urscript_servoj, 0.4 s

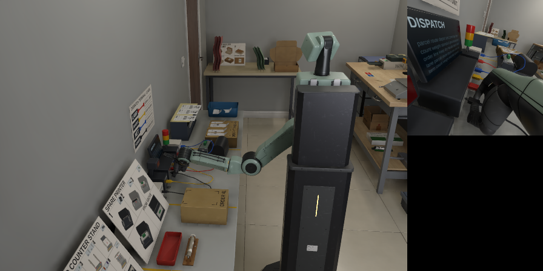R joints -88 39 63 -41 -82 99, 238 723 30, 7 39 -92, 100 -8 4, 1, tips 23 41 129, 24 68 131, 8 54 76, -13 52 67. Torso joints 576. Base. Camera -1513 277 1059, 90 14 -40, 14 -99 -3
servoj([-1.5430, 0.6777, 1.0919, -0.7140, -1.4392, 1.7311])
rq_move(253)
set_thumb([0.023, 0.041, 0.129])
set_index([0.024, 0.068, 0.131])
set_middle([0.008, 0.054, 0.076])
set_ring([-0.013, 0.052, 0.067])
set_torso([0.576])
set_base([0.000, 0.000, 0.0000])

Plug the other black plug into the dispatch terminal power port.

servoj([-1.5432, 0.6916, 1.0680, -0.7146, -1.4325, 1.7380])
rq_move(255)
set_thumb([0.027, 0.062, 0.118])
set_index([0.029, 0.047, 0.118])
